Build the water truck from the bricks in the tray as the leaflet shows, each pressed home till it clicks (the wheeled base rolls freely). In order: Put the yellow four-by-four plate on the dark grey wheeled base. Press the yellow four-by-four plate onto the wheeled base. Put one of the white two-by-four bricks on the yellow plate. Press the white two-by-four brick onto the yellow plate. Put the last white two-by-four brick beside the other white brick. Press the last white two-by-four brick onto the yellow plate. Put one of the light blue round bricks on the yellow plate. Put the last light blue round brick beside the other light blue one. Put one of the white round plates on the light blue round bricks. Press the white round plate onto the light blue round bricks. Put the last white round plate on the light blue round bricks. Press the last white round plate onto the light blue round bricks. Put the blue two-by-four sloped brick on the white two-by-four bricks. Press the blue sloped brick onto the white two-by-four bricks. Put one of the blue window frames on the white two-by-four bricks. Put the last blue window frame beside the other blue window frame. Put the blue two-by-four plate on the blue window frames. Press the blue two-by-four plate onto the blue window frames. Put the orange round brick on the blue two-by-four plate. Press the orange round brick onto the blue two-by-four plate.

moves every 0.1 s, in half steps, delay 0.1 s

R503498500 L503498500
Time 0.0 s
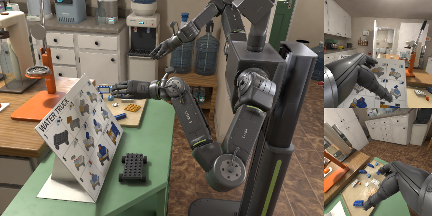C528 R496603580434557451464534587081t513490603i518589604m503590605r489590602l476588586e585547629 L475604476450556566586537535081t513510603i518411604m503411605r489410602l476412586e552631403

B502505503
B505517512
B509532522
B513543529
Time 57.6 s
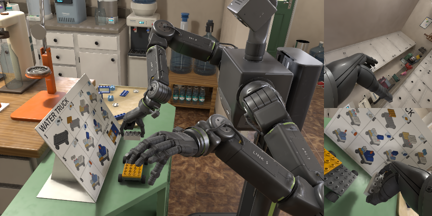C528 R479648472501600501400501503042t513502604i513575605m505537561r492534554l483533548e503569541 L496587353436550442537587534081t513510603i518411604m503410605r489410602l476412586e597619363

R521502390e495560411
R517508415e494570435
R512514441e494566458
R508516466e497548475
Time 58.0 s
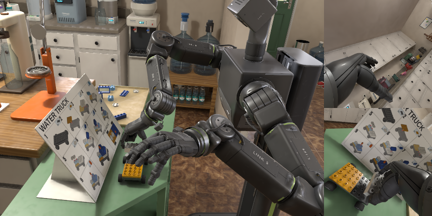C528 R482649454500600501400500504042t513502604i513575605m505537561r492534554l483533548e503576525 L496587353436550442537586534081t513510603i518411604m503410605r489410602l476412586e597619363

R507514485
hold
R502502501
hold
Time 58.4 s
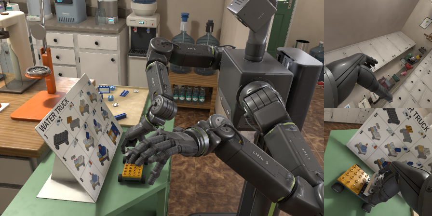C528 R483651451500600500400500504042t513502604i513575605m505537561r492534554l483533548e502582522 L496587353436550442537587534081t513510603i518411604m503410605r489410602l476412586e597619363

hold
hold
hold
R502498504
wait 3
R502504501
R502510501501502498500
R502518501
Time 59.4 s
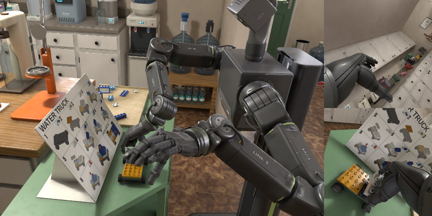C528 R483651451500600500400500504042t513502604i513575605m505537561r492534554l483533548e502582523 L496587353436550442537587534081t513510603i518411604m503410605r489410602l476412586e597619363

R503522502503500500500
R503522502
R503518502e499520494
R502512501e498518499
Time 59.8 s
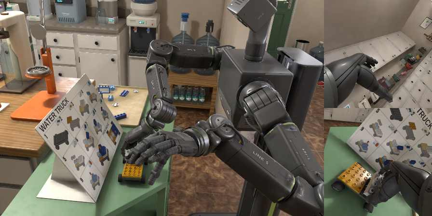C528 R483655451501600501400501504042t513502604i513575605m505537561r492534554l483533548e502584522 L496587353436550442537587534081t513510603i518411604m503410605r489410602l476412586e597619363

R502508501
hold
hold
hold
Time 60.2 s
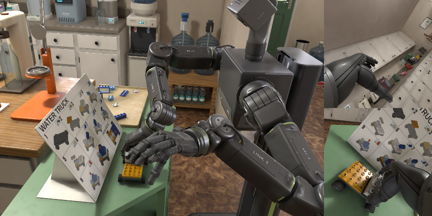C528 R483657451501600502400501504042t513502604i513575605m505537561r492534554l483533548e502586522 L496587353436550442537587534081t513510603i518411604m503410605r489410602l476412586e597619363

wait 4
R503500500
R501502498
R502504497
hold
R502502501
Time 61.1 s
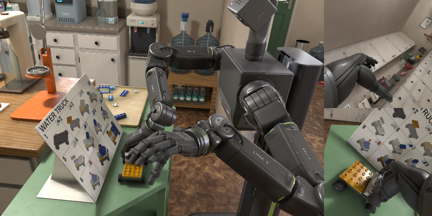C528 R483657451501600502400500504042t513502604i513575605m505537561r492534554l483533548e502587521 L496587353436550442537587534081t513510603i518411604m503410605r489410602l476412586e597619363

R500502503
R503504502
hold
hold
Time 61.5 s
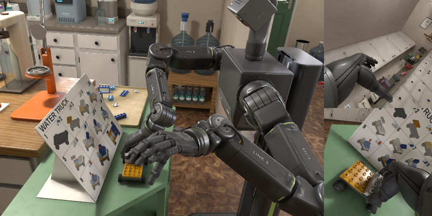C528 R483658451500600502400500504042t513502604i513575605m505537561r492534554l483533548e502587521 L496587353436550442537587534081t513510603i518411604m503410605r489410602l476412586e597619363

hold
R502500501
hold
hold
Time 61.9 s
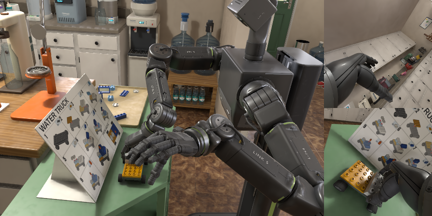C528 R483658451500600502400500504042t513502604i513576605m505537561r492534554l483533548e502587521 L496587353436550442537587534081t513510603i518411604m503410605r489410602l476412586e597619363

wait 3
Rt500501500i500499500
Rt500499500i500501500
Rt500498500i500502500
Rt500498500i500502500
Rt500497500i500503500
Rt500497500i500505500m500500501r500500501l500500501
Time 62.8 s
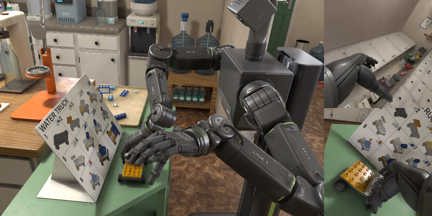C528 R483658450501600502400500504045t513500604i512578605m505537561r492534554l483533548e502587521 L496587353436550442537587534081t513510603i518411604m503410605r489410602l476412586e597619363

Ri500504500
Ri500502500r500500502
Rm500500501l500500501
hold
R502488504499500502500
R502476504
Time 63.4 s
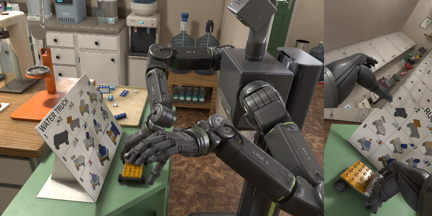C528 R483658450500600502400500504050t513497604i512582605m505537562r492534556l482533550e502587521 L496587353436550442537587534081t513510603i518411604m503410605r489410602l476412586e597619363

R502466504497500500500
R502464504497500500500e501476506
R502472501
hold
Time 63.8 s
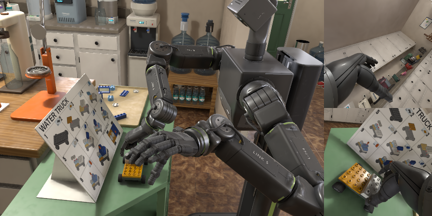C528 R483653451500600500400500504050t513497604i512582605m505537562r492534556l482533550e502585522 L496587353436550442537587534081t513510603i518411604m503410605r489410602l476412586e597619363

hold
Rt500504500i500496500
Rt500509500i500490500
Rt500513500i500487500
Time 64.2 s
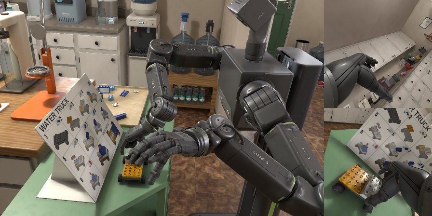C528 R483652451500600500400500504046t513499604i512580605m505537562r492534556l482533550e502583522 L496587353436550442537587534081t513510603i518411604m503410605r489410602l476412586e597619363

Rt500512500i500487500
Rt500512500i500487500
Rt500510500i500489500
Rt500509500i500495500
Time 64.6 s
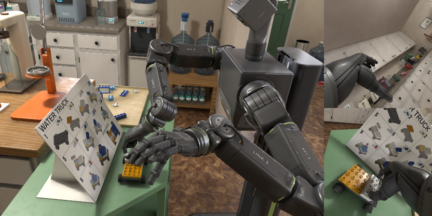C528 R483652451500600500400500504024t513514604i512563605m505537562r492534556l482533550e502583522 L496587353436550442537587534081t513510603i518411604m503410605r489410602l476412586e597619363

Rt500501500i500496500
Rt500502500
Rt500502499i500495499
Rt501513497i502487497m500500498r500500498l500500498
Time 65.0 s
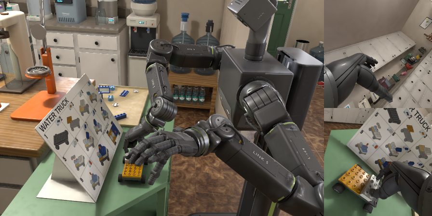C528 R483652451500600500400500504017t513518604i513559605m505537562r492534556l482533550e502583522 L496587353436550442537587534081t513510603i518411604m503410605r489410602l476412586e597619363

Rt500501500i500499500m500500501r499500500l500500501
R502500504t501508499i501493499m500500499r500500499l500500499
R502506504t499495502i499507502m500500501r500500501l500500501
R500512503
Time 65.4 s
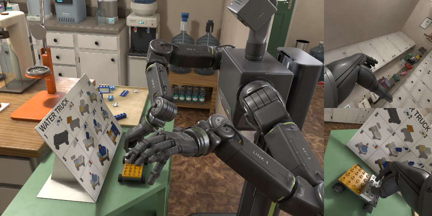C528 R483652451500600500400500504006t513525603i514552604m505537562r492534555l482533549e502583522 L496587353436550442537587534081t513510603i518411604m503410605r489410602l476412586e597619363

R502516501
R502518501
R503518502t500499500
R503520502e498524499
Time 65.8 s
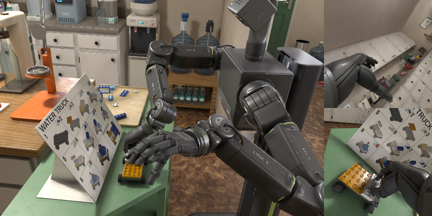C528 R483654451500600500400500504013t513522605i513557605m505537562r492534555l482533550e502585522 L496587353436550442537587534081t513510603i518411604m503410605r489410602l476412586e597619363

R502526504t500498500
R500530503i500501500
R500528503t500497500
Rt500497500
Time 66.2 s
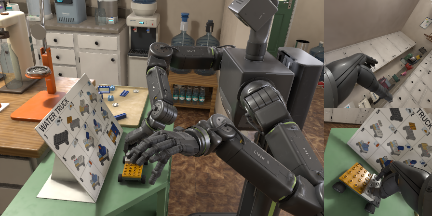C528 R483655451499600500400499504012t513522604i513557605m505537562r492534555l482533550e502587522 L496587353436550442537587534081t513510603i518411604m503410605r489410602l476412586e597619363

hold
Rt500494501i500505501
R502514504t499493501i499506501
R502500504t499491501i499508501e501490498
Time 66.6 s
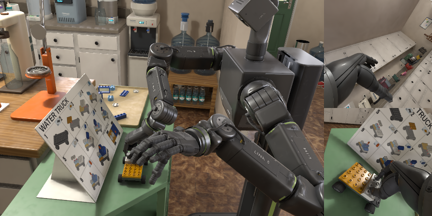C528 R483655451499600499400499504013t513522603i513557605m505537562r492534555l482533550e502587522 L496587353436550442537587534081t513510603i518411604m503410605r489410602l476412586e597619363

R500482503t499486501i499513501e502478497
R502462501t500484501i500515501e504464498
R503452502t500484501i500516501e504460501
R506454502t500493500i500506500e504464501
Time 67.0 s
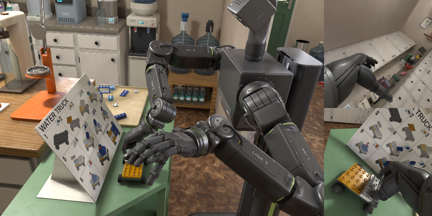C528 R482654451500600500400500504024t512514604i513565606m505537562r492534555l482533550e502585522 L495587353436550442537586534081t513510603i518411604m503410605r489410602l476412586e596619363

R505468504t500503500i500497500e504474498
R502482501t500506500i500494500
Rt500506500i500495500
R500496503
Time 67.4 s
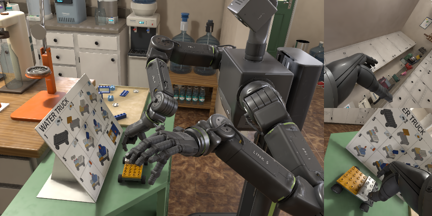C528 R483648451500600500400500504029t513510605i513568606m505537562r492534555l482533550e503580522 L496587353436550442537587534081t513510603i518411604m503410605r489410602l476412586e597619363

hold
hold
hold
hold
B500499501
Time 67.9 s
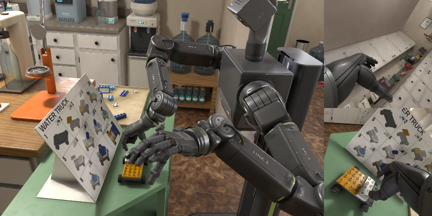C528 R483647451500600500400500504026t513513604i513566606m505537562r492534555l482533550e503579522 L496587353436550442537587534081t513510603i518411604m503410605r489410602l476412586e597619363

B498495509
B496488523
B493479539
B491471552
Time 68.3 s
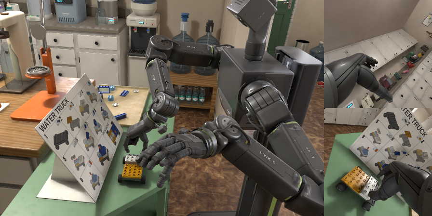C528 R485648448500600500400500499026t513513604i513566606m505537562r492534555l482533550e502579522 L503587352439550439535586536081t513510603i518411604m503410605r489410602l476412586e601619366

B489466562
R502498504 B489463567
B489463568
B489466563
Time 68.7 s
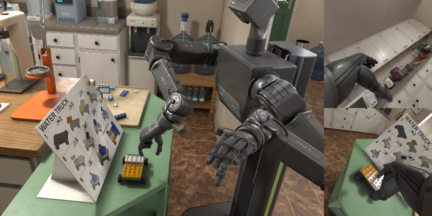C528 R498647444500600500402500480026t513513604i513566606m505537562r492534555l482533550e501579519 L534587353451550428528587542081t513510603i518411604m503410605r489410602l476412586e626619383

B491470555
B493477543
B495485528
B498494511
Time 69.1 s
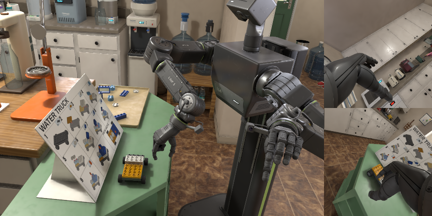C528 R509647442500600500406500465026t513513604i513566606m505537562r492534555l482533550e500579516 L558586357463550422521587545081t513510603i518411604m503410605r489410602l476412586e647619403

hold
hold
hold
hold
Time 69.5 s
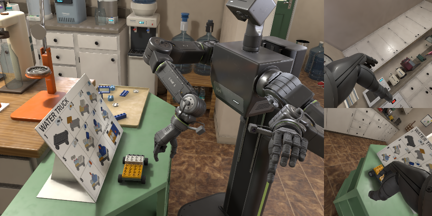C528 R509648441500600500407500464026t513513604i513566606m505537562r492534555l482533550e500579515 L559587356464550422521586546081t513510603i518411604m503410605r489410602l476412586e649619406

hold
hold
hold
hold
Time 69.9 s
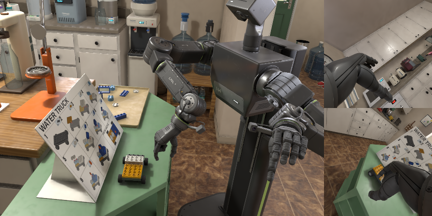C528 R509647442500600500407500464026t513513604i513566606m505537562r492534555l482533550e500579515 L560587357464550421521587546081t513510603i518411604m503410605r489410602l476412586e649619406

hold
hold
R496488512t500497500i500503500
R490480523t500491500i500509500e492482517
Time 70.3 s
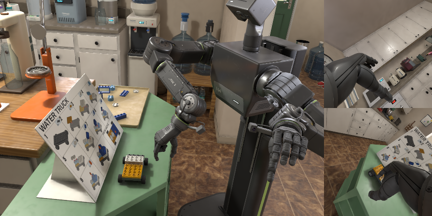C528 R509648442500600500407500464026t513513604i513566606m505537562r492534555l482533550e500579515 L560587357464550422521587546081t513510603i518411604m503410605r489410602l476412586e649619406

R478478549500494500500t500486500i500514500e483458542
R466482574500488500500t500486500i500513500e480430565
R452488602500480500500t500491500e472428592
R443494620500474500500e463442620
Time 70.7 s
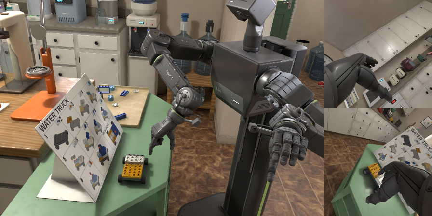C528 R505645449499600500408499461048t512499605i513581606m505537562r492534555l482533550e498574521 L560587357463550422521587546081t513510603i518411604m503410605r489410602l476412586e649619406

R437498631501470498500
R437500635501468498500
R437502635501466498500
R438502637501466498500
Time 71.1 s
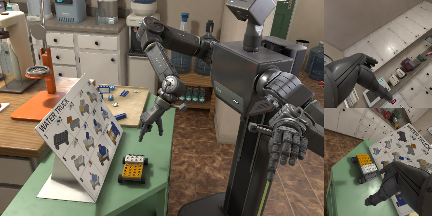C528 R497644467500600500415499448051t513496605i513582606m505537562r492534555l482533550e491566542 L560587357463550422521587546081t513510603i518411604m503410605r489410602l476412586e649619406

R438502637500466500500
R439502635500468500500e511536690
R438502634500468500500e527550685
R437504635500468500500e544566680
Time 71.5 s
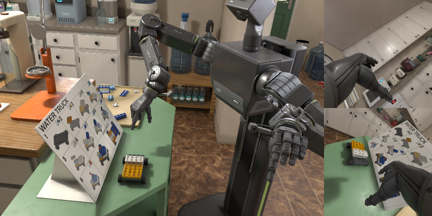C528 R485645490500600500427500431051t513496605i513582606m505537562r492534555l482533550e490569572 L560587357463550422521587546081t513510603i518411604m503410605r489410602l476412586e649619406

R435504634500468500500e558570668
R434502636500466500500e572570656
R434502636502466501500e577560632
R432502635502466501500
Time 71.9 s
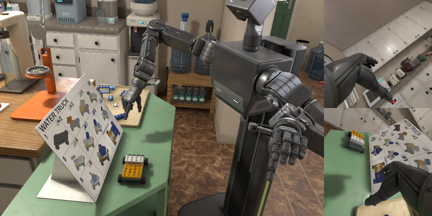C528 R475645512501600500441500419051t513496605i513582606m505537562r492534555l482533550e498579600 L560587357463550422521587546081t513510603i518411604m503410605r489410602l476412586e649619406

R429502629500466503500
R421502623499466502500
R410502617499466502500
R402502609500466500500
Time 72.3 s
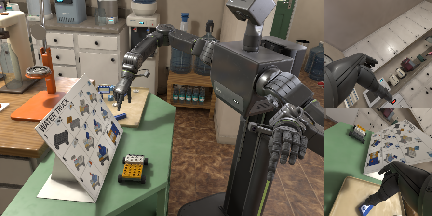C528 R463646532500600500457500410051t513496605i513582606m505537562r492534555l482533550e509586615 L560587357463550422521587546081t513510603i518411604m503410605r489410602l476412586e649619406

R392500598500466500500
R385500591502466501500
R380500582500466503500
R378504573500468503500e436504426
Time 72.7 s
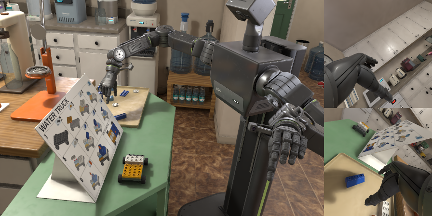C528 R445647548501600500474501404051t513496605i513582606m505537562r492534555l482533550e508588614 L559587357464550421521587546081t513510603i518411604m503410605r489410602l476412586e649619406

R387508562499472502500e430510411
R401514553499480502500e433516406
R429522536500488503500
R455528523
